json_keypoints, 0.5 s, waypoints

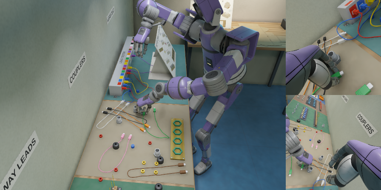R 454 -132 330, 1 0 -100, 92 38 1, 23, tips 14 28 125, 24 66 125, 6 66 126, -10 41 66. L 525 -14 17, 0 0 -100, -72 70 0, 8, tips 15 -35 124, 24 -59 126, 7 -59 125, -10 -40 63. Base. Camera 1130 881 966, -44 -66 -60, -83 56 -1
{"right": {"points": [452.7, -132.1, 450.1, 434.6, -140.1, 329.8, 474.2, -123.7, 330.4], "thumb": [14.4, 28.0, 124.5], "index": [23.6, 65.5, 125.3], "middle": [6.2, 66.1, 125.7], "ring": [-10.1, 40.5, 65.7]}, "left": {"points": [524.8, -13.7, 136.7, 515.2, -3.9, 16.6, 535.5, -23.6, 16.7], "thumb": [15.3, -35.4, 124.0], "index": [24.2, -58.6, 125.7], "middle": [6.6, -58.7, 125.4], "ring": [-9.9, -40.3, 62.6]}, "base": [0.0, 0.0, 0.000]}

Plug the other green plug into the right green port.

{"right": {"points": [453.0, -104.3, 392.6, 440.7, -120.1, 272.4, 468.0, -87.3, 272.9], "thumb": [14.6, 28.6, 124.2], "index": [23.6, 65.3, 126.1], "middle": [6.2, 66.2, 125.6], "ring": [-10.0, 40.5, 65.8]}, "left": {"points": [530.5, 0.4, 185.7, 523.9, 7.3, 65.6, 538.2, -6.6, 65.7], "thumb": [16.3, -48.4, 120.0], "index": [22.9, -51.7, 123.5], "middle": [5.5, -51.3, 122.2], "ring": [-9.9, -41.3, 57.6]}, "base": [-0.2, -0.1, 0.000]}
